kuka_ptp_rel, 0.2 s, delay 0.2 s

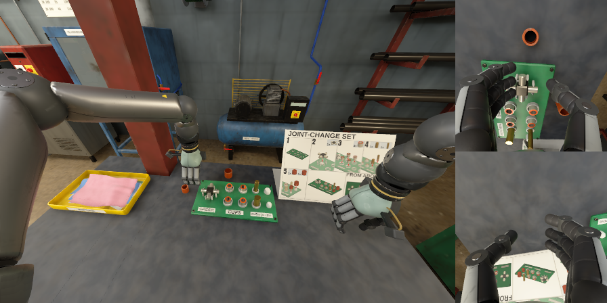R joints 142 63 -130 131 -82 21 69, 395 -326 132, 0 0 -100, 13 99 0, 42, tips 0 -30 145, 23 29 147, 0 29 146, -23 29 147. L joints 118 28 -123 94 -69 23 -28, 572 186 88, 0 0 -100, 100 -1 0, 46, tips 0 33 145, 23 -31 147, 0 -31 147, -23 -31 146. Torso joints 652. Base. Head 6 37. Camera 141 7 560, 79 8 -61, 10 -100 0

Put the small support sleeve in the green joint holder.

R: GRIP(42.6)
L: PTP_REL {A1 -1.10, A2 2.14, A3 -1.17, A4 0.40, A5 0.99, A6 -1.70, A7 -1.65}
L: GRIP(46.0)
